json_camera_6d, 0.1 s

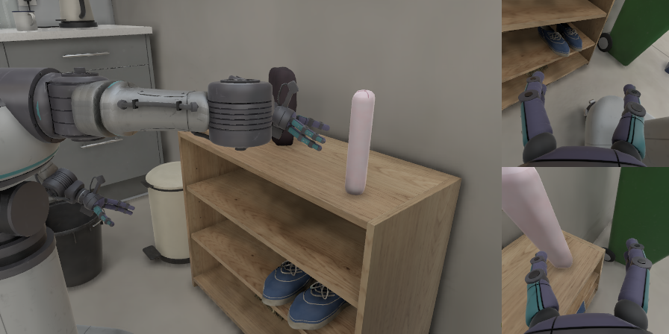R 130 -60 697, 90 43 -11, -29 38 -88, 83, tips 0 -50 96, 8 49 97, -8 49 97. L -320 121 934, 89 46 -4, -16 21 -97, 83, tips 0 50 96, 8 -49 97, -8 -49 97. Camera 978, -2 -92 -38
{"right": {"position": [0.130, -0.060, 0.697], "rotation": [0.340, -0.819, -0.462, -0.286, 0.377, -0.881], "gripper": 0.083, "thumb": [0.000, -0.050, 0.096], "index": [0.008, 0.049, 0.097], "middle": [-0.008, 0.049, 0.097]}, "left": {"position": [-0.320, 0.121, 0.934], "rotation": [0.434, -0.863, -0.257, -0.156, 0.208, -0.965], "gripper": 0.083, "thumb": [0.000, 0.050, 0.096], "index": [0.008, -0.049, 0.097], "middle": [-0.008, -0.049, 0.097]}}

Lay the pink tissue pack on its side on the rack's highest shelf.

{"right": {"position": [0.133, -0.059, 0.701], "rotation": [0.339, -0.819, -0.463, -0.282, 0.381, -0.880], "gripper": 0.083, "thumb": [0.000, -0.050, 0.096], "index": [0.008, 0.049, 0.097], "middle": [-0.008, 0.049, 0.097]}, "left": {"position": [-0.320, 0.122, 0.934], "rotation": [0.434, -0.863, -0.257, -0.156, 0.209, -0.965], "gripper": 0.083, "thumb": [0.000, 0.050, 0.096], "index": [0.008, -0.049, 0.097], "middle": [-0.008, -0.049, 0.097]}}
